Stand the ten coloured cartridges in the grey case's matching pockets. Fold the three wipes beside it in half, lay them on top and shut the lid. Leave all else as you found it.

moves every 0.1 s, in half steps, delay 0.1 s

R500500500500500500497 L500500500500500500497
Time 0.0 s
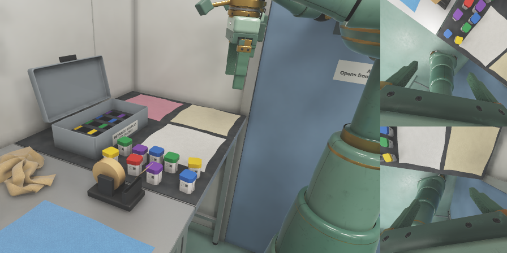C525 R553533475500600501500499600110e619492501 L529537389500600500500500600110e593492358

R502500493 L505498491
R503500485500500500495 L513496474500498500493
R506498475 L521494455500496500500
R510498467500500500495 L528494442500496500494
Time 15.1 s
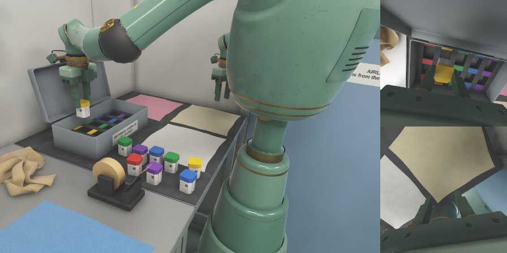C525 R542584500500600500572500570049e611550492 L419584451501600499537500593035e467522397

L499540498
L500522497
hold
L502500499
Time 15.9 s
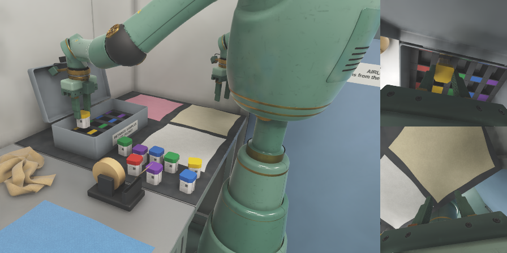C525 R542584500500600500572500570049e611550492 L419593451499600500537500593035e469524401

L504508502
L504510502
L503510500
L500510500
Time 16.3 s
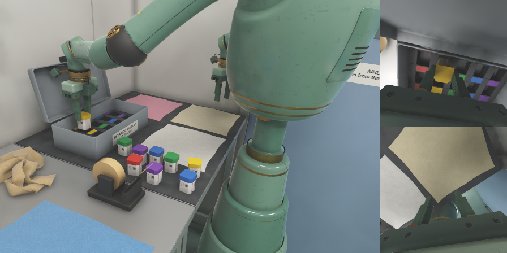C525 R542584500500600500572500570049e611550492 L419595451500600500536500593035e469524401

L500510500
L500510500
L500510500
L500510500
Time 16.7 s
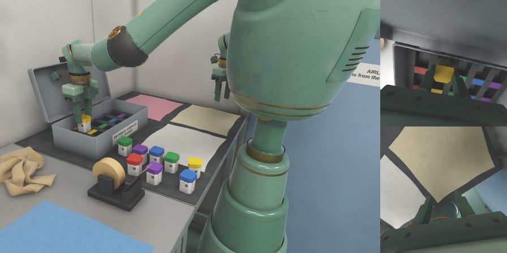C525 R542584500500600500572500570049e611550492 L419597451500600500536501593035e469525402

L502510499
L502510499
L500510500
L501510502
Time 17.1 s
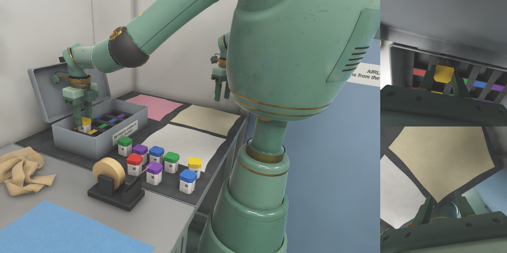C525 R542584500500600500572500570049e611550492 L419600451500600500536500593035e470525403

L501510502
L500510500
L499510498
L502508499
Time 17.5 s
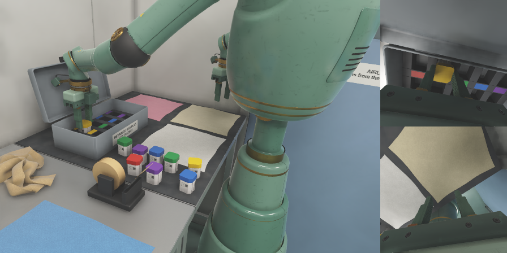C525 R542584500500600500572500570049e611550492 L419602452500600500537501593035e470526405

L502506499
L500506500
hold
hold
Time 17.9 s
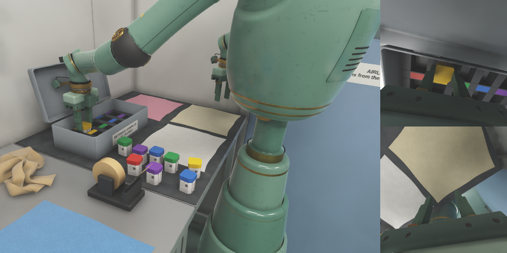C525 R542584500500600500572500570049e611550492 L419604451500600500537501593035e470526406

hold
L500500500
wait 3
L500500500500500500510
L500500500500500500508
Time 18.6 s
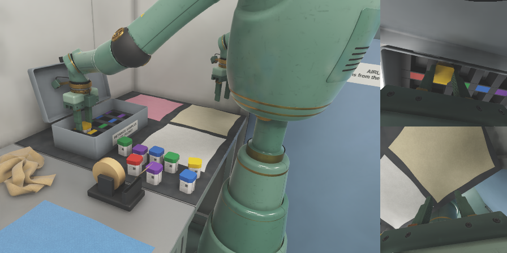C525 R542584500500600500572500570049e611550492 L419604451500600500537500593036e470526406

hold
hold
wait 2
L502482499
L502464499
